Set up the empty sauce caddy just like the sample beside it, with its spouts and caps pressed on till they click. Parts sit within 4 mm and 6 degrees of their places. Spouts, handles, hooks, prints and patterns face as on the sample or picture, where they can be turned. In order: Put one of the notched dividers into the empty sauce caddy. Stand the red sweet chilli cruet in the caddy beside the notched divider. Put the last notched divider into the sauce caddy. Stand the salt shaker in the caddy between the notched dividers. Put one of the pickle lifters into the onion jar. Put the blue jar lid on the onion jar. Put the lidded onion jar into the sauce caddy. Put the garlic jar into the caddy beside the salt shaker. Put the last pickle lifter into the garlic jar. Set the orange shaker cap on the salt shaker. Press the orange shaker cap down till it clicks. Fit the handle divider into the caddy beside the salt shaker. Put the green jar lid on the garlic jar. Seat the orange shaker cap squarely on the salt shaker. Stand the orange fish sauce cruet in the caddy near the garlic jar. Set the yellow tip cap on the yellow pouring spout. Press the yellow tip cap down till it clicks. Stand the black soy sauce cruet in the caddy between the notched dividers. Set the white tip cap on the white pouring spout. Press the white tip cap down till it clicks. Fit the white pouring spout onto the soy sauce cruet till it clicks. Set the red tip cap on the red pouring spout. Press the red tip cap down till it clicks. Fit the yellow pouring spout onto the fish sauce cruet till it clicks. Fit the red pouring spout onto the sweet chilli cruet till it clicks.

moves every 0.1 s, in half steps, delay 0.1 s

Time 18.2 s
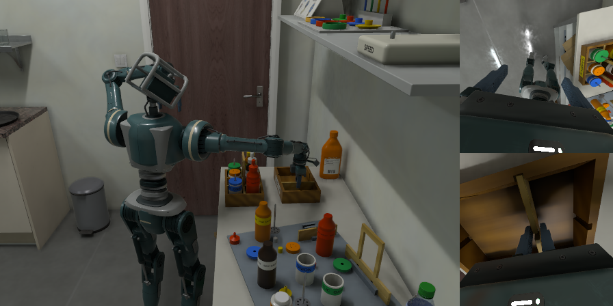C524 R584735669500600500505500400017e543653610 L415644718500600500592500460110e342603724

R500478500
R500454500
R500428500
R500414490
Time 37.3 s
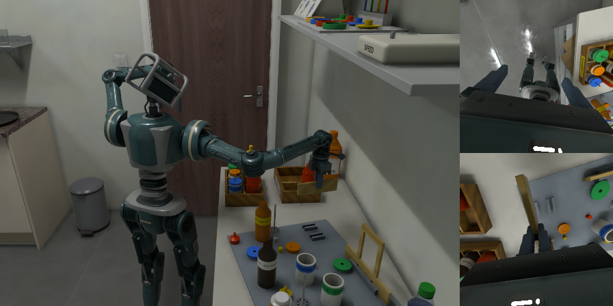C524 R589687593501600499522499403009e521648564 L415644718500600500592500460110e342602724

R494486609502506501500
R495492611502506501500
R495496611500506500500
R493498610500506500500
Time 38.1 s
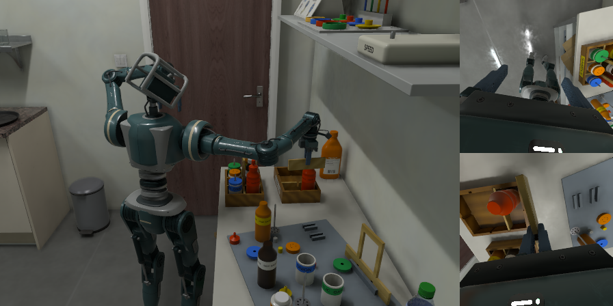C524 R586684638499600499514499401009e534647582 L415644718500600500592500460110e342602724

R495498611501506498500
R494498609502506501500
R493500610502506501500e522498587 Le500500500
R493508610500506500500e515496586
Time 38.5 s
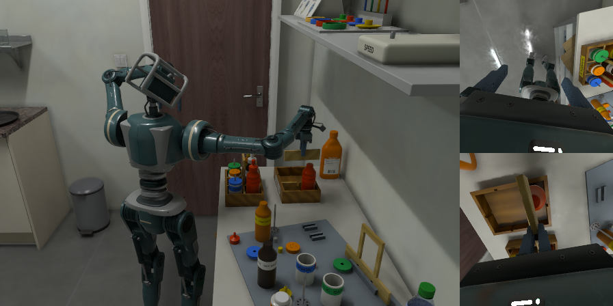C524 R584685665499600500508500400009e542648604 L415644718500600500592500460110e342602724

R494516609501506498500
R496536600501504498500
R496556588
R498578562500502500500
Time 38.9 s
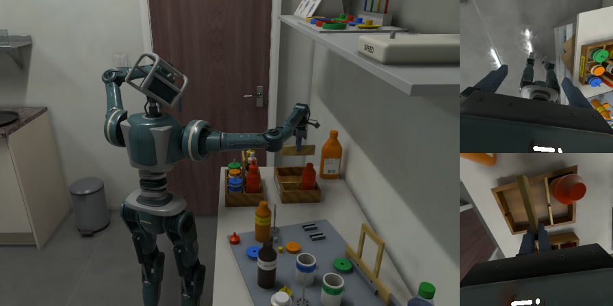C524 R583692686500600500506500400009e544649622 L415644718500600500592500460110e342602724

R499594533
R502598511
R502592501
R500570500
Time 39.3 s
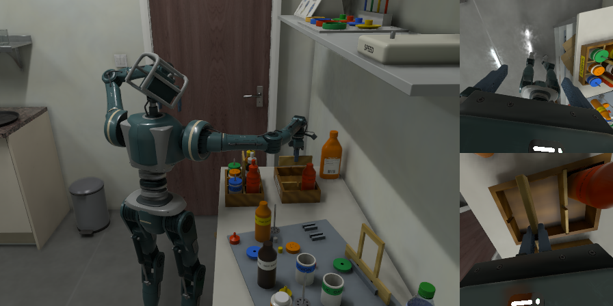C524 R583712690499600500505500400009e543655626 L415644718500600500592500460110e342602724

R500544500501500498500
R500520500
hold
hold
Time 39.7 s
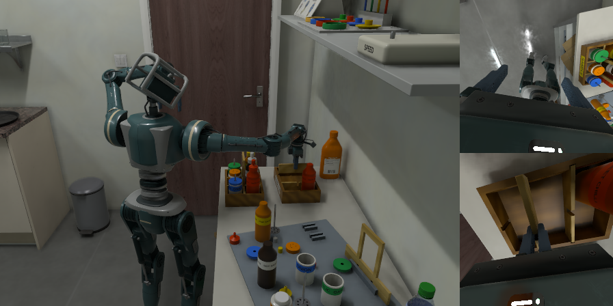C524 R583719690500600500505500400009e543657626 L415644718500600500592500460110e342602724

hold
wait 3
R500506503
R499516504
R499530504
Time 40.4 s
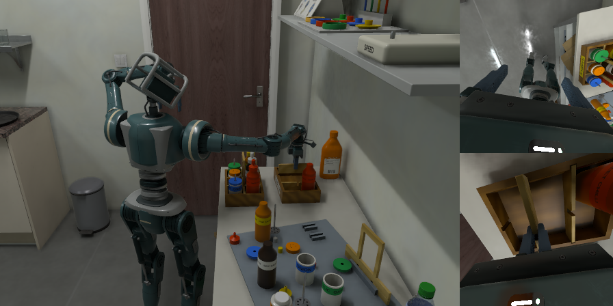C524 R583719691500600500505500400009e543658626 L415644718500600500592500460110e342602724

R500540503
R500546500
R500548500
R500542500
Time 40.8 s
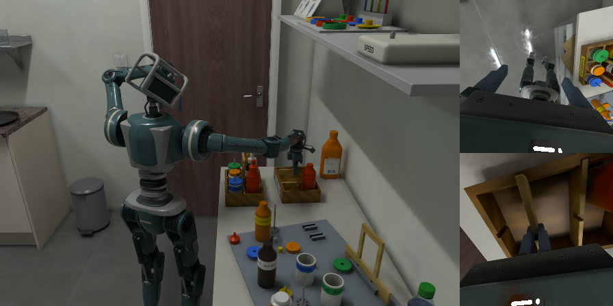C524 R582730691500600500504500400009e542662628 L415644718500600500592500460110e342602724

R500532500
R500518500
R500510500
R500504500
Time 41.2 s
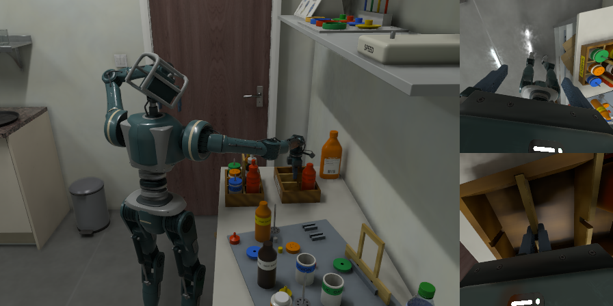C524 R582734691500600500505500400009e542663629 L415644718500600500592500460110e342602724

R500502500
hold
hold
R500500500497498500510
R500500500499498502508
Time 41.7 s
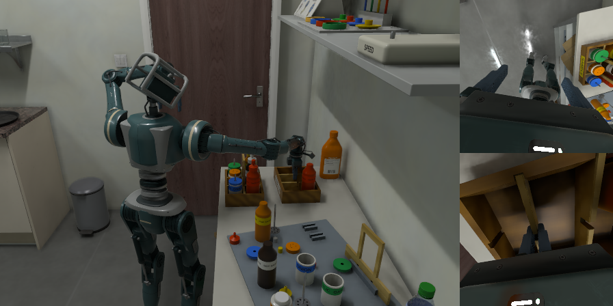C524 R582735691500600500505500400011e542664629 L415644718500600500592500460110e342602724

R500498500500500500500
hold
hold
R500490500
